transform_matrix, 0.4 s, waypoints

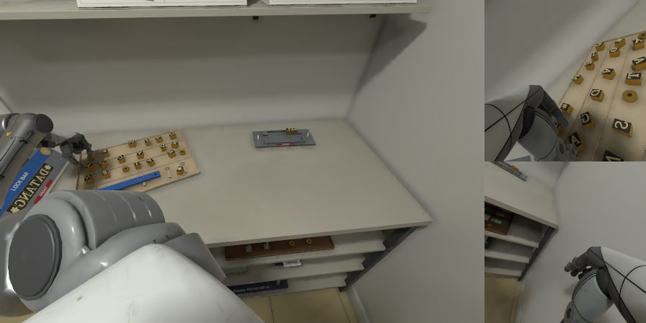R 467 -332 912, 0 0 -100, 91 42 0, 104, tips 9 -10 133, 25 112 135, 6 113 135, -11 113 131. L 17 869 860, 1 0 -100, -76 -65 0, 18, tips 15 -27 134, 16 -75 135, 7 -47 80, -11 -43 71. Base. Head 50 43. Camera 103 65 1374, 47 56 -68, 77 -64 0
right matrix: -0.425 0.905 0.000 0.467 0.905 0.425 0.000 -0.332 0.000 0.000 -1.000 0.912; gripper: 0.104; thumb: 0.009 -0.010 0.133; index: 0.025 0.112 0.135; middle: 0.006 0.113 0.135; ring: -0.011 0.113 0.131
left matrix: 0.649 -0.761 0.008 0.017 -0.761 -0.649 -0.002 0.869 0.007 -0.005 -1.000 0.860; gripper: 0.018; thumb: 0.015 -0.027 0.134; index: 0.016 -0.075 0.135; middle: 0.007 -0.047 0.080; ring: -0.011 -0.043 0.071
base: 0.000 0.000 0.000
head: 0.871 0.752

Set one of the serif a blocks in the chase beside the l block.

right matrix: -0.425 0.905 -0.001 0.467 0.905 0.425 0.001 -0.332 0.001 -0.001 -1.000 0.912; middle: 0.007 0.113 0.135
left matrix: 0.650 -0.760 0.002 0.015 -0.760 -0.650 0.001 0.870 0.001 -0.002 -1.000 0.851; thumb: 0.015 -0.026 0.134; middle: 0.007 -0.047 0.079; ring: -0.011 -0.044 0.070
